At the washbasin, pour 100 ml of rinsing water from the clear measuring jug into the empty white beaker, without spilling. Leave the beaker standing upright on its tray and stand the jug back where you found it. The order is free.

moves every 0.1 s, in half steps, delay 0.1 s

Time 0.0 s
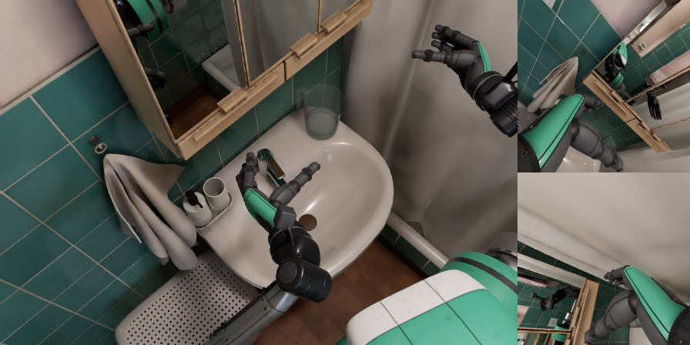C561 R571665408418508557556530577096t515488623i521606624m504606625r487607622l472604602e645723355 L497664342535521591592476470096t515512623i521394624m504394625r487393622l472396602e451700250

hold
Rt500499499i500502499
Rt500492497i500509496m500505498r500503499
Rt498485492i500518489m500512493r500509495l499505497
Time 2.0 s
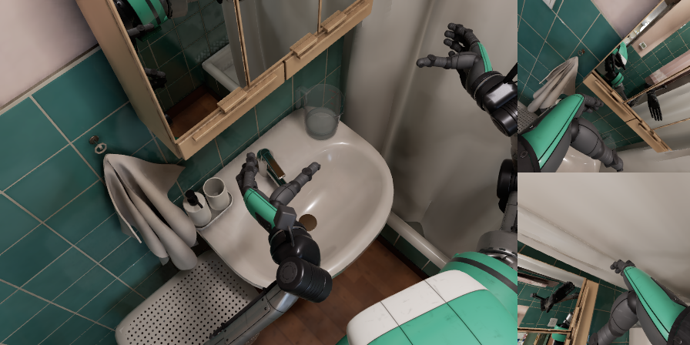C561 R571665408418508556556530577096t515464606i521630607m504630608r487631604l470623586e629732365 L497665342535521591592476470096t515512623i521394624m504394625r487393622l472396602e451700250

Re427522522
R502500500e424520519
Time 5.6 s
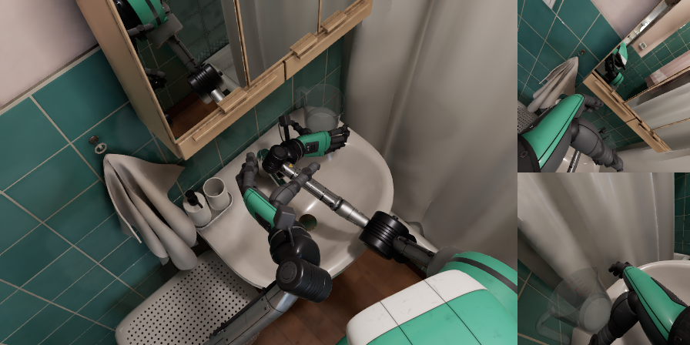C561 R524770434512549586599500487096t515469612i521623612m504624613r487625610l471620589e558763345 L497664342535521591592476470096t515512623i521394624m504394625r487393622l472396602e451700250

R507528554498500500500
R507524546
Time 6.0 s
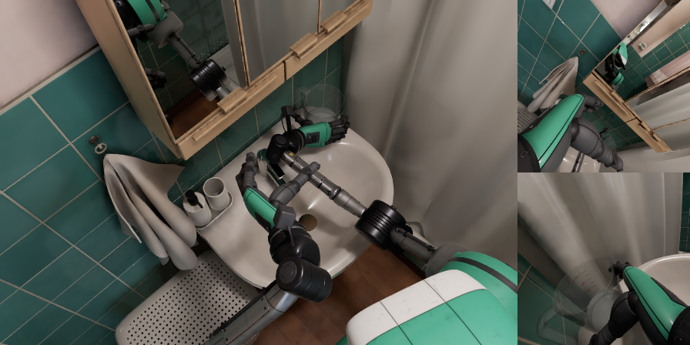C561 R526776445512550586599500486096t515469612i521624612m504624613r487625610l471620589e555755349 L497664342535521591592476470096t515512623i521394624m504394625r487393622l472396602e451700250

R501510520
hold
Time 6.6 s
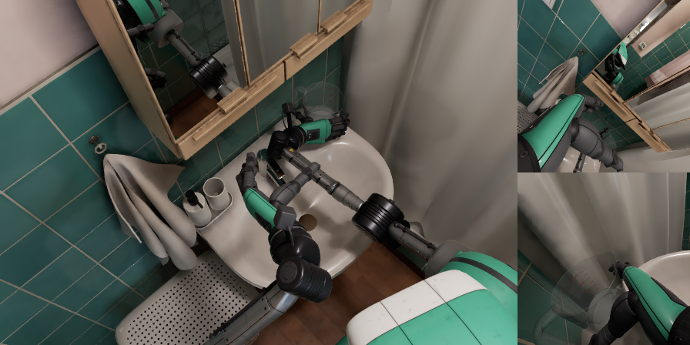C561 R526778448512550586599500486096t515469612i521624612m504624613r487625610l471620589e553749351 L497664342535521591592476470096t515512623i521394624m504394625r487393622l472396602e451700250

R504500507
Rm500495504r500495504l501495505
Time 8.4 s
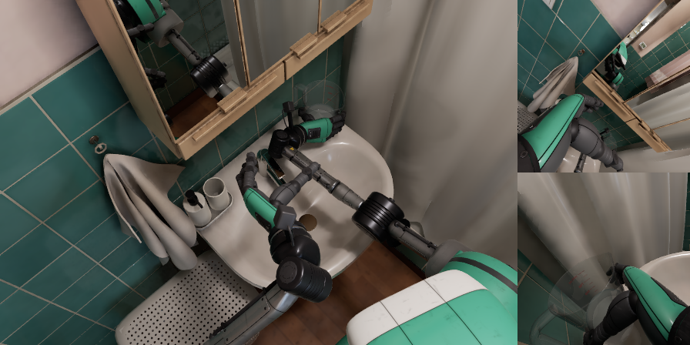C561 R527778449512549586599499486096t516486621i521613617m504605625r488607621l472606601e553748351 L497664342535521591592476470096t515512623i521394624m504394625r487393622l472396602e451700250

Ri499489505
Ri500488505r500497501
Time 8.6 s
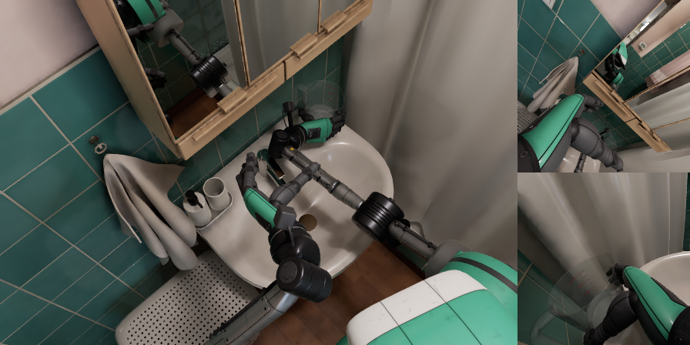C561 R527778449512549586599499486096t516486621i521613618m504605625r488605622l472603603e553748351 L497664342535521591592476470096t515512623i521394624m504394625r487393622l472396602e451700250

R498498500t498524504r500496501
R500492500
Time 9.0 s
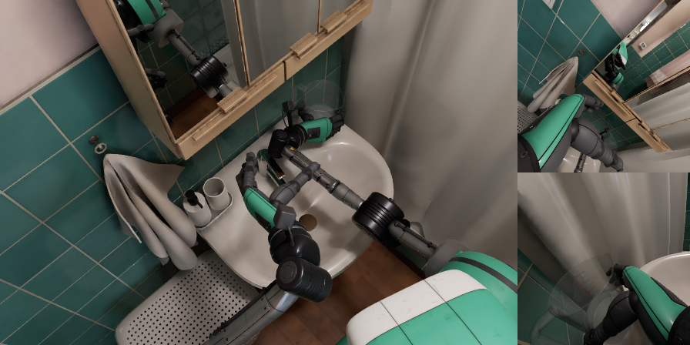C561 R527777449512550586599499486096t515485621i521613618m503604625r487604622l472603603e553749351 L497664343535521591592476470096t515512623i521394624m504394625r487393622l472396602e451700250

R503466497
R505464495
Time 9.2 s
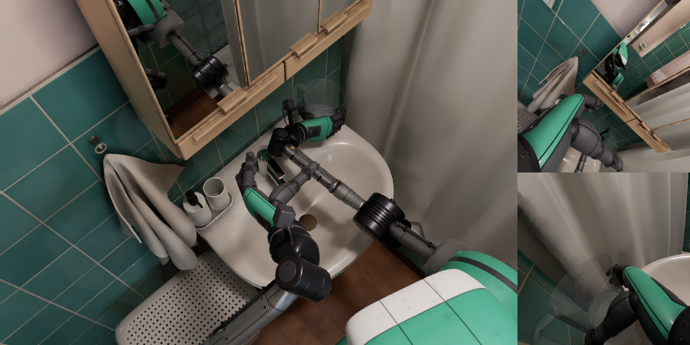C561 R527775449512550586599500486096t514486621i521613618m503605625r487605622l472603603e554750351 L497664343535521591592476470096t515512623i521394624m504394625r487393622l472396602e451700250

R505472495t499522503i499488504m502479500r501495501
hold
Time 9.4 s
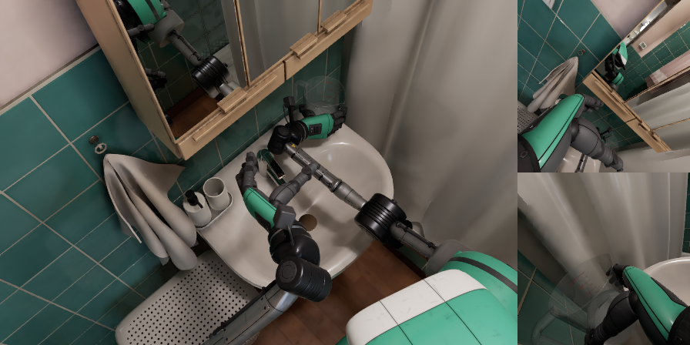C561 R527772448512550586599500486096t514486621i521613618m503605625r487605622l472603603e555751351 L497664343535521591592476470096t515512623i521394624m504394625r487393622l472396602e451700250

hold
Rt499520503i499489504m502478501
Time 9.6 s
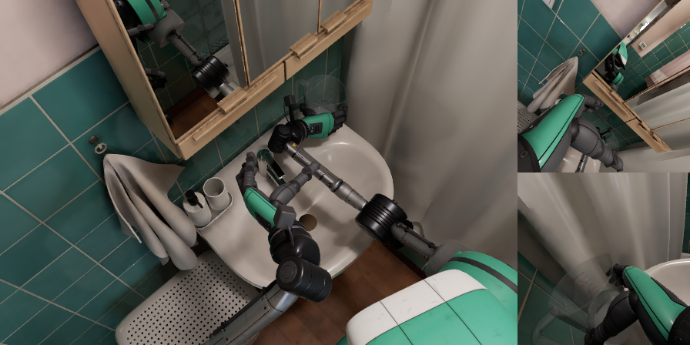C561 R527771448512550586599500486096t514486621i521613618m503605625r487605622l472603603e555752351 L497664343535521591592476470096t515512623i521394624m504394625r487393622l472396602e451700250

R500494498
R500490494504500499500r502494502
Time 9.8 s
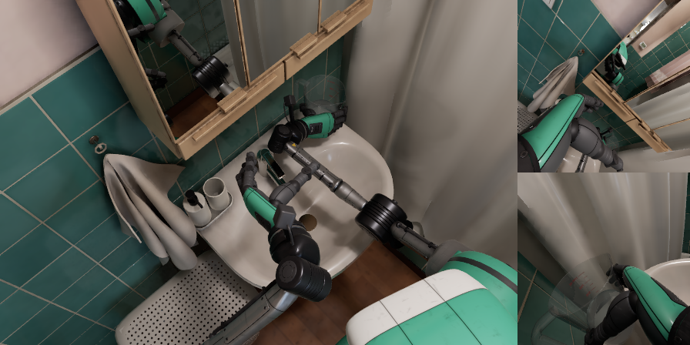C561 R527771448512550586599500486096t514486622i521613618m503605626r487605622l472603603e555752351 L497664343535521591592476470096t515512623i521394624m504394625r487393622l472396602e451700250

R499482486514500497500
R498462478516500496500i498490504m502477500r502492502
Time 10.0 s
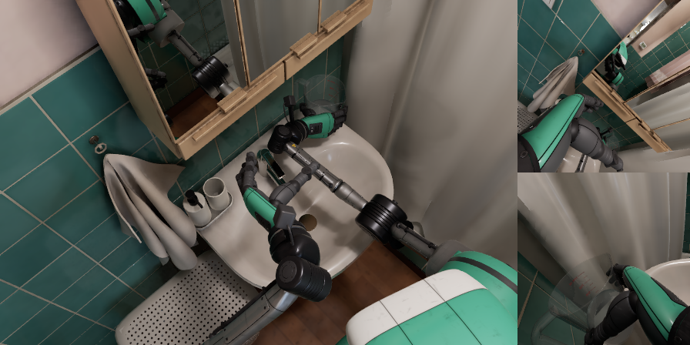C561 R527770448512548587599500486096t514486622i521613618m503605626r487605622l472603603e555752351 L497664343535521591592476470096t515512623i521394624m504394625r487393622l472396602e451700250

R499432471
R498418468502490501500
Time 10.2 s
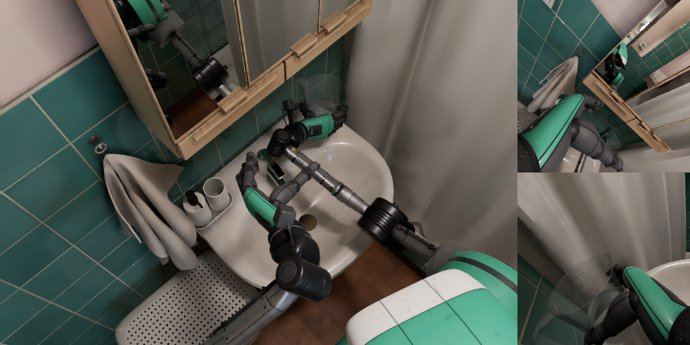C561 R527765446513543589599499486096t515486622i520614618m503605626r487605622l472603603e556755350 L497665343535521591592476470096t515512623i521394624m504394625r487393622l472396602e451700250

R497430464500476502500
R498448461502464500500
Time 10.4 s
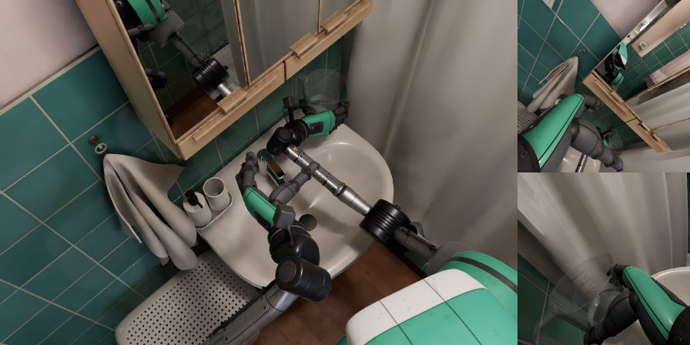C561 R526757442508544590600500491096t516486622i520614617m503605626r487605622l472603603e558757350 L497664343535521591592476470096t515512623i521394624m504394625r487393622l472396602e451700250

R497456462502460500500e556552494
R495462462502460500500i500488504m502475500
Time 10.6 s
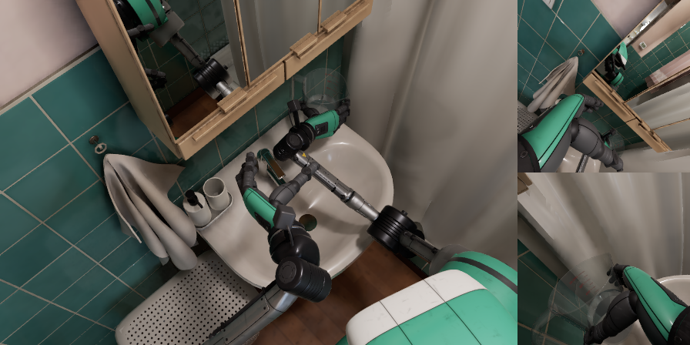C561 R526752438495543590600500505096t516486622i520614617m503606626r487605622l472603603e563764349 L497664343535521591592476470096t515512623i521394624m504394625r487393622l472396602e451700250

R491466463502460500500
R491468463503460503500
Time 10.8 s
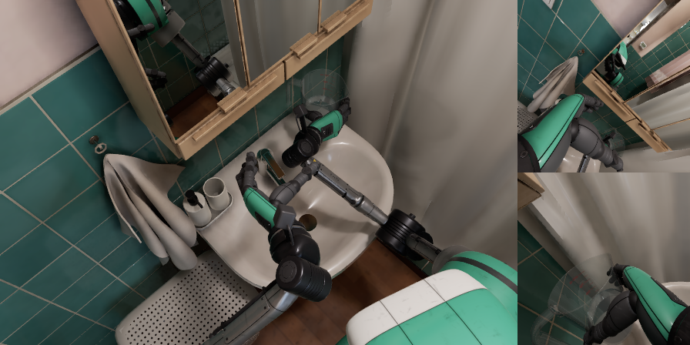C561 R524749434482543588598500520096t516486622i520614617m503606626r487605622l472603603e569768349 L497664343535521591592476470096t515512623i521394624m504394625r487393622l472396602e451700250

R491472463503462505500t497520502i500489504r501490502
R489476464502462508500
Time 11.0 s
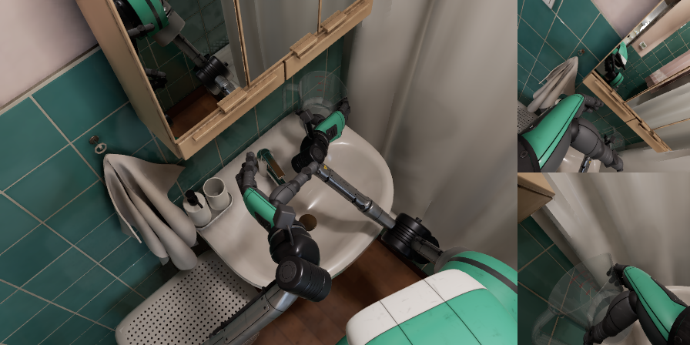C561 R523746431469543585594501534096t516486622i520613617m504606626r487605622l472603603e574772347 L497664343535521591592476470096t515512623i521394624m504394625r487393622l472396602e451700250

R487478464502460508500
R487480464501460510500e539520490
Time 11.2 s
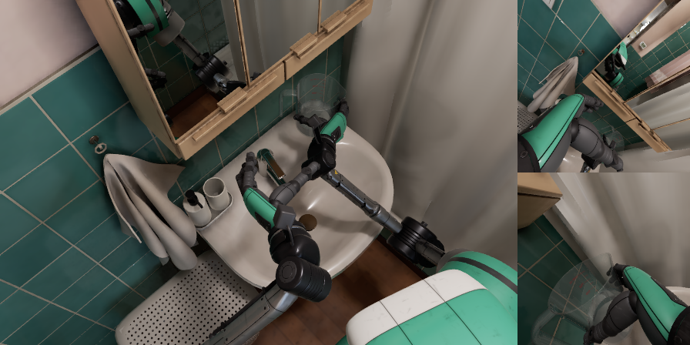C561 R521744427456542580588503547096t516486622i520614617m504606626r487605622l472603603e577775346 L497664343535521591592476470096t515512623i521394624m504394625r487393622l472396602e451700250

R486482462501462510500e537518493
R484484463501462510500e532516490
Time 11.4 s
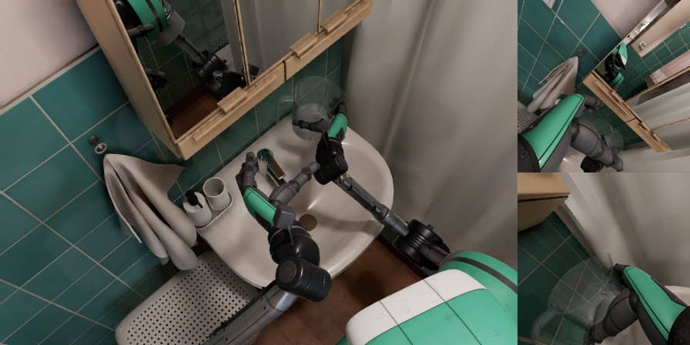C561 R519742423444540572581507559096t516486622i520614617m504606626r487605622l472603603e581777345 L497664343535521591592476470096t515512623i521394624m504394625r487393622l472396602e451700250

R483486465498462509500e530514488
R483486465496462509500e526512489
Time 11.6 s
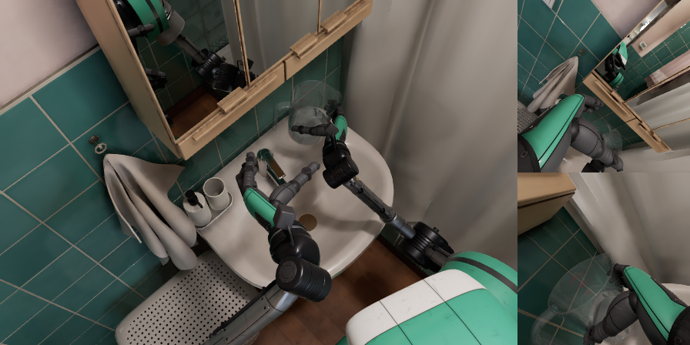C561 R516741419433538564571509569096t516486622i520614617m504606626r487605622l472603603e585779344 L497664343535521591592476470096t515512623i521394624m504394625r487393622l472396602e451700250

R481488464496462509500e524510490
R479490464496460509500t496520502i500490504m501474500e523510492
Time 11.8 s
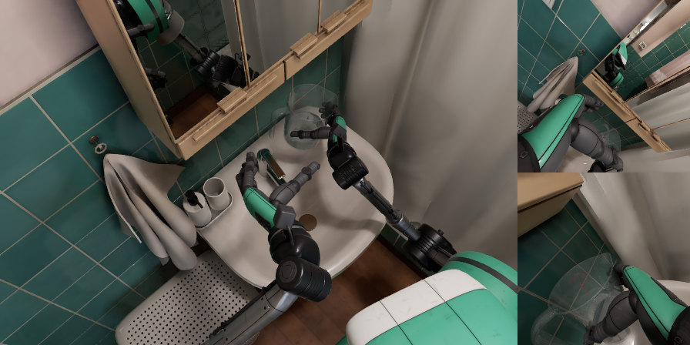C561 R514740415424536553561513578096t516486622i520614617m504606626r487605622l472603603e588780343 L497664343535521591592476470096t515512623i521394624m504394625r487393622l472396602e451700250

R479490464496460509500e521508493
R477494465494462510500e519506493
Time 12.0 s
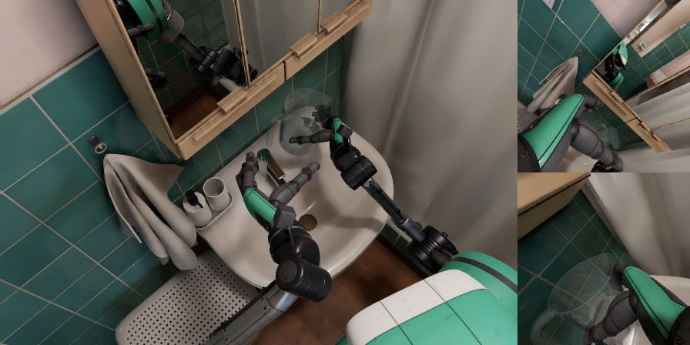C561 R511739411416535541548516586096t516486622i520614617m503606626r487605622l472603603e590781342 L497664343535521591592476470096t515512623i521394624m504394625r487393622l472396602e451700250

R475492465494462510500e516504496
R475494465494462508500
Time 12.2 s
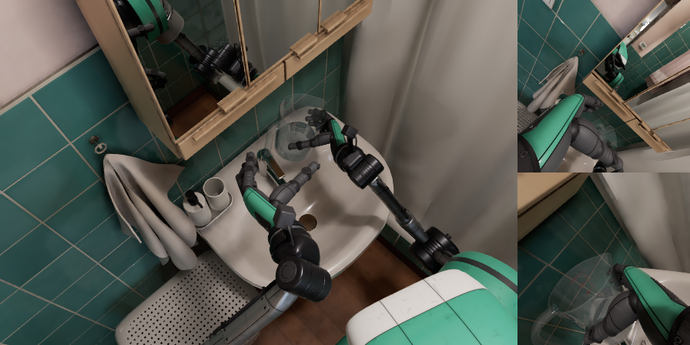C561 R508739407410532528536519591096t516486622i520614617m503606626r487605622l472603603e592782341 L497664343535521591592476470096t515512623i521394624m504394625r487393622l472396602e451700250

R475496465492460508500
R471496466492460508500
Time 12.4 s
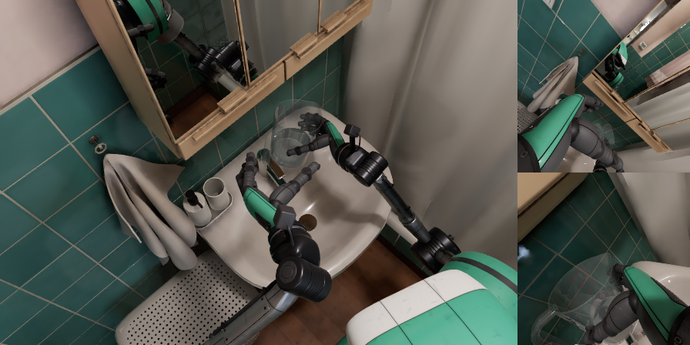C561 R506738402406530515522523595096t516486622i520614617m503606626r487605622l472603603e593782341 L497664343535521591592476470096t515512623i521394624m504394625r487393622l472396602e451700250

R468500465491462506500
R468500465489462507500
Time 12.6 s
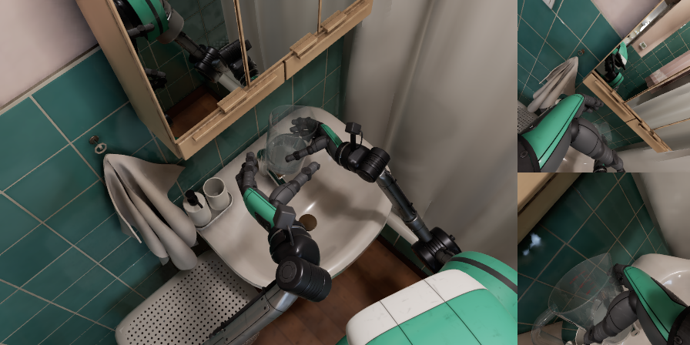C561 R502738398404528500507526596096t516486622i520614617m503606626r487605622l472603603e594782341 L497664343535521591592476470096t515512623i521394624m504394625r487393622l472396602e451700250

R468502465489462505500
R466502465489462505500
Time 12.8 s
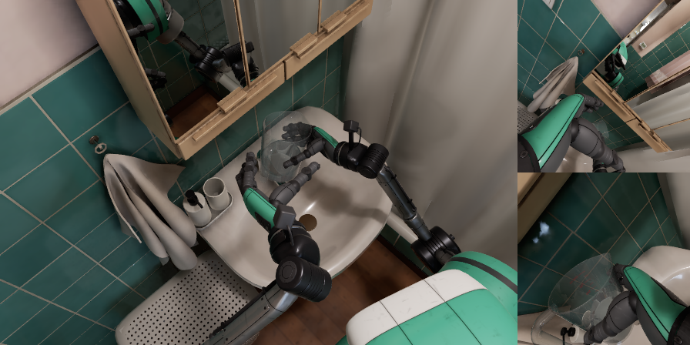C561 R499738394404525486494530595096t516486622i520614617m503606626r487605622l472603603e593782341 L497664343535521591592476470096t515512623i521394624m504394625r487393622l472396602e451700250

R465504466489462505500
R463504466486462503500
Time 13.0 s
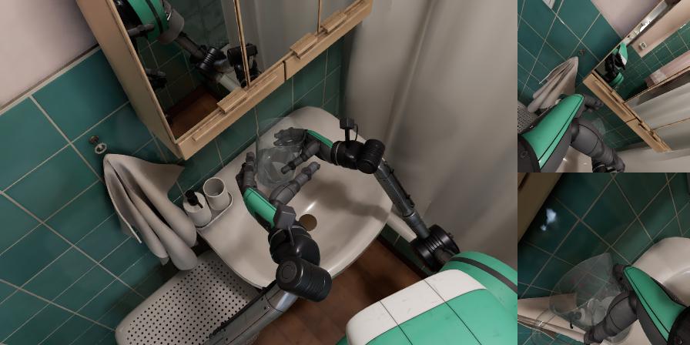C561 R495739390407523472480534592096t516486622i520614617m503606626r487605622l472603603e592781342 L497664343535521591592476470096t515512623i521394624m504394625r487393622l472396602e451700250

R463506466486462503500
R460506465486462501500
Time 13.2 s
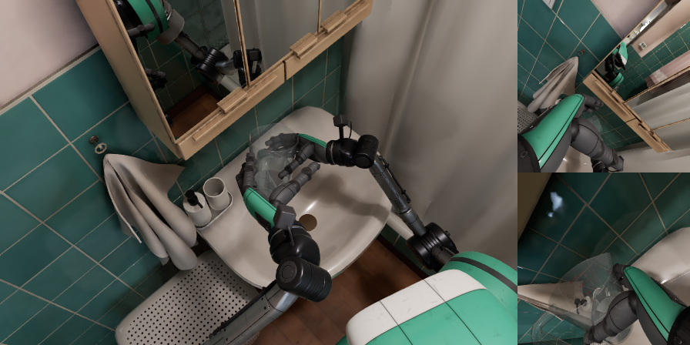C561 R492739386411520458468538587096t516486622i520614617m503606626r487605622l472603603e590780343 L497664343535521591592476470096t515512623i521394624m504394625r487393622l472396602e451700250

R460510465485462500500
R460510465485462500500
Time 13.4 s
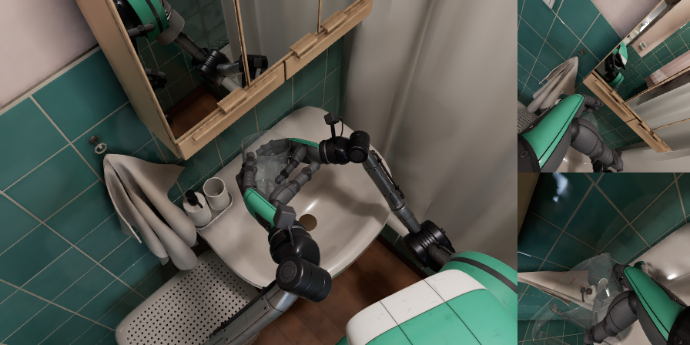C561 R488740382418517445456542579096t516486622i520614617m503606626r487605622l472603603e587779345 L497664343535521591592476470096t515512623i521394624m504394625r487393622l472396602e451700250

R459512467484464500500
R457512468483464498500
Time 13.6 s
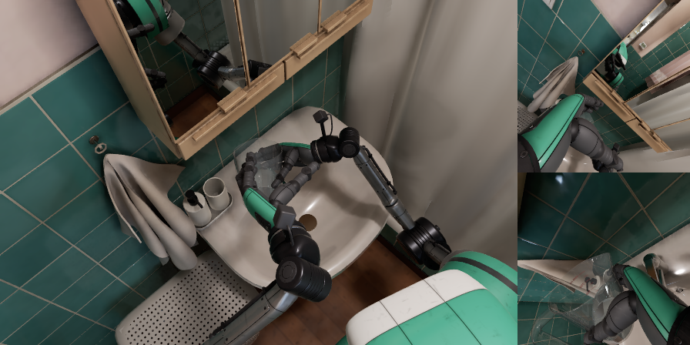C561 R484742378426514434445546570096t516486622i520614617m503606626r487605622l472603603e584777346 L497664343535521591592476470096t515512623i521394624m504394625r487393622l472396602e451700250

R457514470483464496500t495520502i500491504m502474500
R459516469482464494500
